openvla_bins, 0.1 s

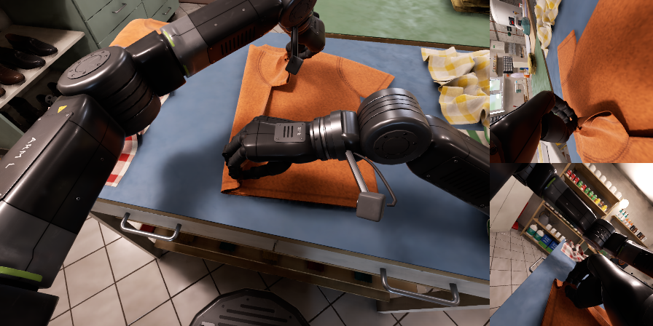R -4 17 397, -42 43 80, -90 -34 -29, 0, tips 15 42 122, 21 57 125, 4 58 124, -12 54 121, -28 56 109. L 118 -268 580, -26 -5 96, -96 8 -26, 0, tips 17 -47 121, 21 -59 126, 4 -51 124, -12 -49 122, -27 -51 109. Base. Head 9 46. Camera 1240, -2 -56 -83

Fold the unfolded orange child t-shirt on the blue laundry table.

128 127 128 129 128 128 0 128 128 128 128 128 128 128 128 128 128 128 128 128 128 128 128 128 128 128 128 128 0 128 128 128 128 128 128 128 128 128 128 128 128 128 128 128 128 128 128 128 128
